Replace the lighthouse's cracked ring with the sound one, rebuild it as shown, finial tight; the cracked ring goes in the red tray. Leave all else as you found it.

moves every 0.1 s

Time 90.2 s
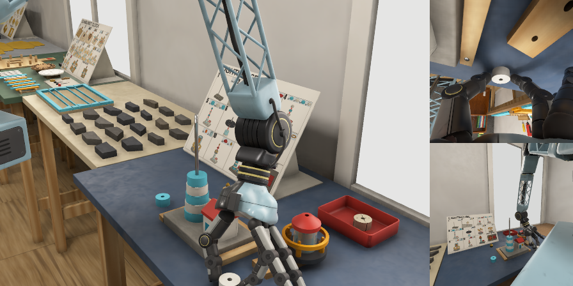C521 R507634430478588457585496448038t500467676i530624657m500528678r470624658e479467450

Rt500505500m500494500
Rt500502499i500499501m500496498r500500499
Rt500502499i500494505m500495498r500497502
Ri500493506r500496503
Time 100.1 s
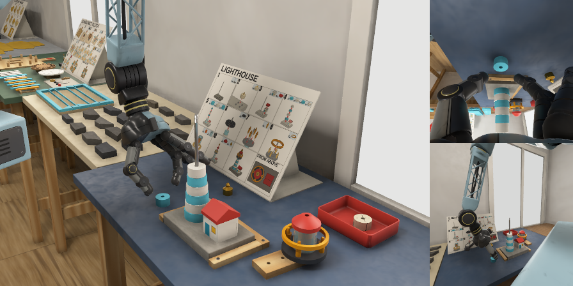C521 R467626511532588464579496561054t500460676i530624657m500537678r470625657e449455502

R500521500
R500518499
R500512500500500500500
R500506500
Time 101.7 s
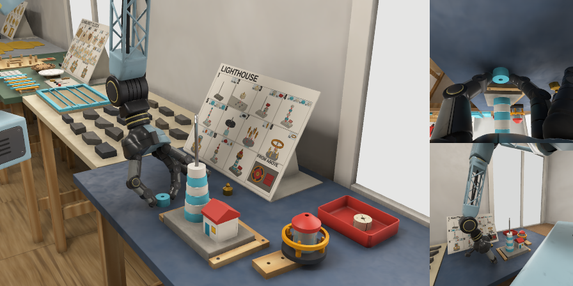C521 R467634511532588464579496561033t500470676i530624657m500526679r470625657e452462506

Ri500494505r500494505
Rt500503499i500493506r500493506
Rm500495499r500494505
Ri500495504r500494504
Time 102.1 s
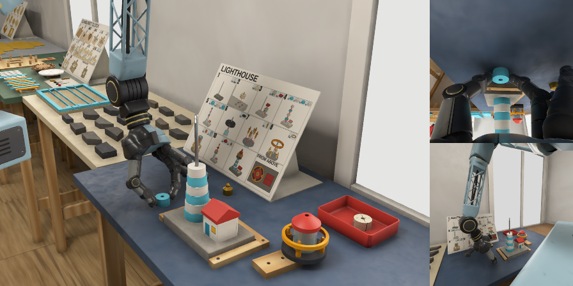C521 R467634511532588464579496561032t500469676i530618663m500525678r470618662e452462506

hold
R500498500i500497502r500496503
R500491500r500496503
R500482500i500498501
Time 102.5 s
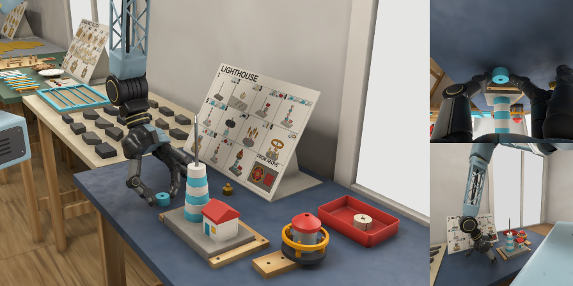C521 R467633511532588464579496561032t500469676i530614666m500525678r470613666e452461505

R502470498i500497502
R504461495e487468472
R508453489e484462463
R512449485e480460459
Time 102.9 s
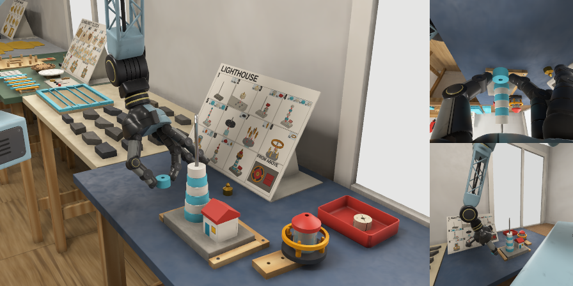C521 R468618509532588465579495561032t500469676i530611667m500525678r470611668e446448495

R514446483e476459457
R514446484e473462457
R514447484e470465458
R514447484e467468460
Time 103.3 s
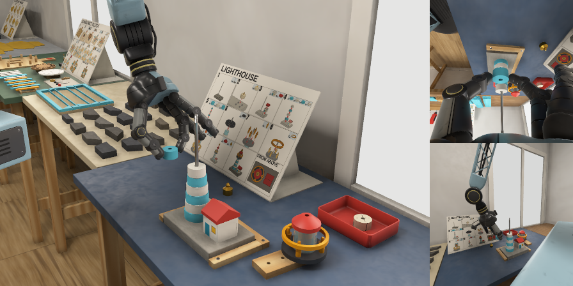C521 R474596502532588465579495561032t500469676i530611668m500525678r470611668e435432477

R514446484e465470462
R514446485
R514447486
R515448486
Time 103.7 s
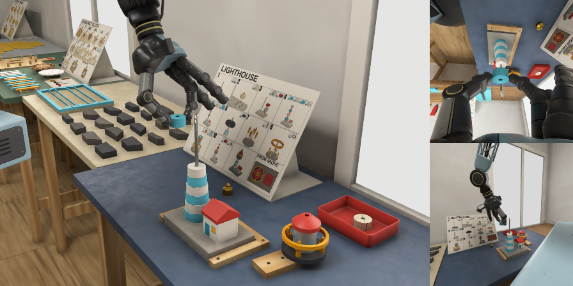C521 R479574496532588465579496561032t500469676i530611668m500525678r470611668e419421463

R516455484
R517463481
R518472480
R517480482
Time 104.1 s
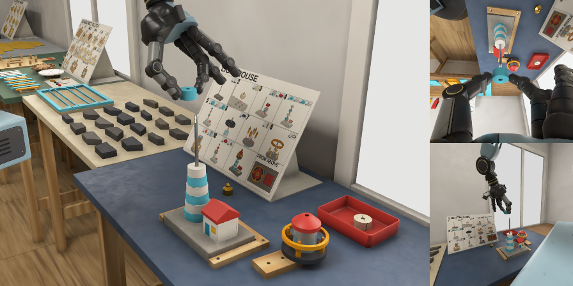C521 R486558489532588464579496561032t500469676i530611668m500525678r470611668e407416455

R511496487
R506511492
R503518497
R501517499
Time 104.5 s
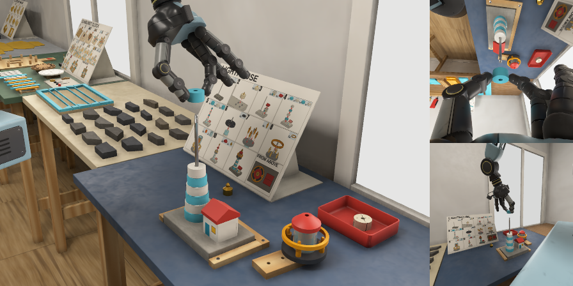C521 R489560485532588464580496560032t500469676i530611668m500525678r470611668e409416454

R499510500
hold
hold
hold
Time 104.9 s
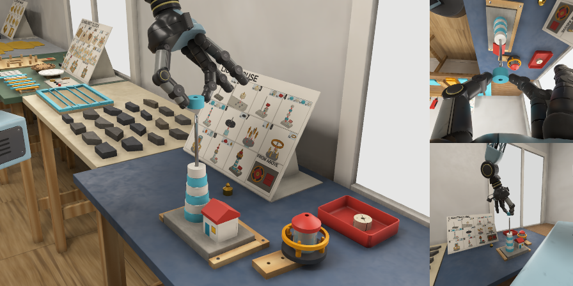C521 R489563485532588464580496560032t500469676i530611668m500525678r470611668e411417455

R501505500
R501509501
R501510501
R500508500
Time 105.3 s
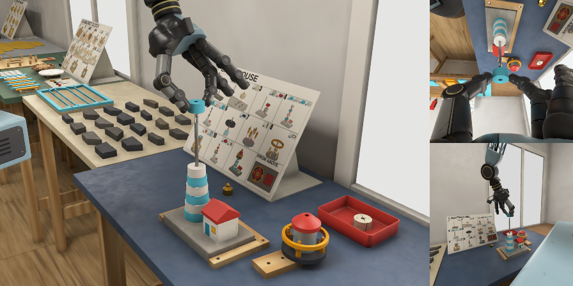C521 R489565485532588464580496561032t500469676i530611668m500525678r470611668e414418456

R499506499
R500505499e506502498
R500504500
hold
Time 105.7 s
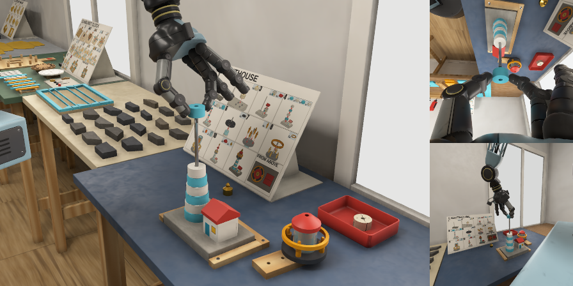C521 R489568485532588464580496560032t500469676i530611668m500525678r470611668e416419456

hold
hold
R500504500
R500509500
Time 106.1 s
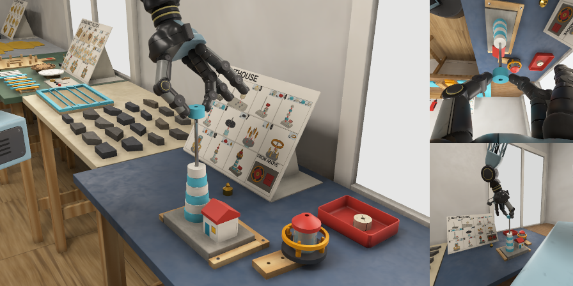C521 R489568485532588464580496560032t500469676i530611668m500525678r470611668e416419456

R500511500
R500510500
R499506500
R499503500
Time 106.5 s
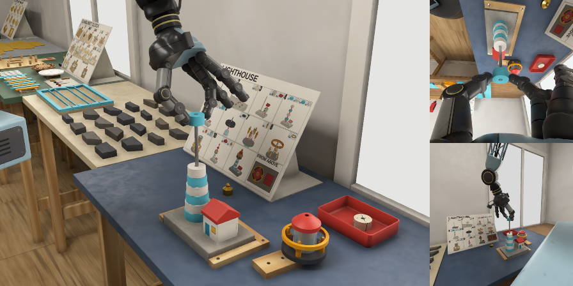C521 R489572485532588464580496560032t500469676i530611668m500525678r470611668e419420458

hold
hold
R500510500
R500521500
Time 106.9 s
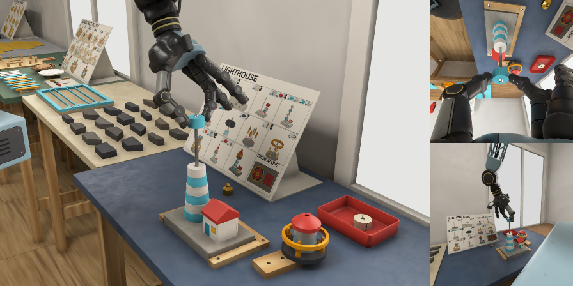C521 R489575485532588464580496560032t500470676i530611668m500525678r470611668e420421458

R500533500
R500539500
R500540500e532519516
R500535500e529518514
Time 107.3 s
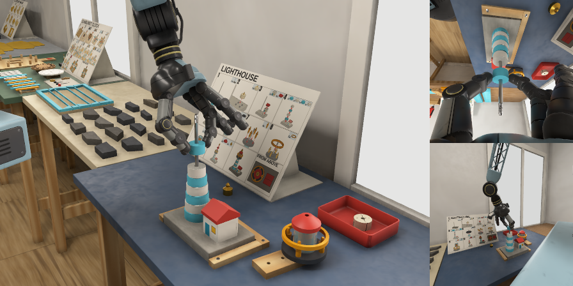C521 R489590485532588464580496560032t500470676i530611668m500525678r470611668e432427465

R499526500
R499516500m500497499
R500508500t500501500m500499500
R500503500t500499500m500501500
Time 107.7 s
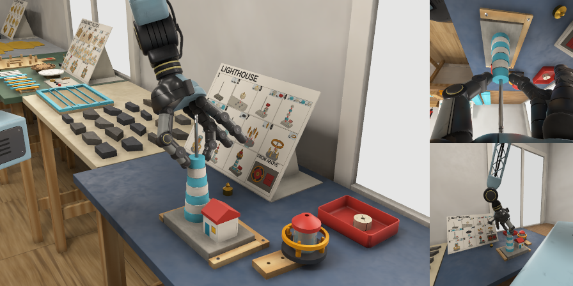C521 R489596485532588464580496560032t500469676i530611668m500525678r470611668e439432468

hold
Rt500499500m500501500
R500500500t500498500m500501500
Rt500496500m500503500
Rt500493500i500504497m500508500r500505497
